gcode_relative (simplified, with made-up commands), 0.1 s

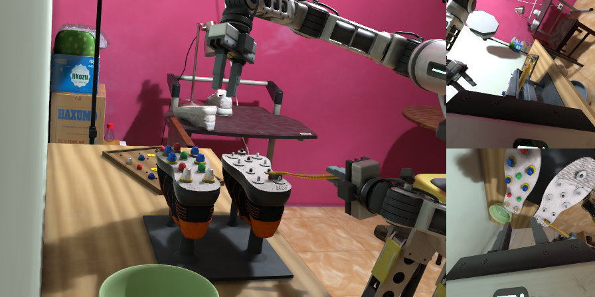R 604 -31 1136, 18 43 -88, -79 -47 -39, 40. L 374 77 989, 17 -98 -7, -17 4 -99, 8. Base. Camera 920 1096 1350, -27 -92 -28, -96 24 12

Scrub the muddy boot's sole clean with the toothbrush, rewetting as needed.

T2 G91 G1 X11.3 Y-1.4 Z0.4 A0.0 B0.0 C0.0 S0.1
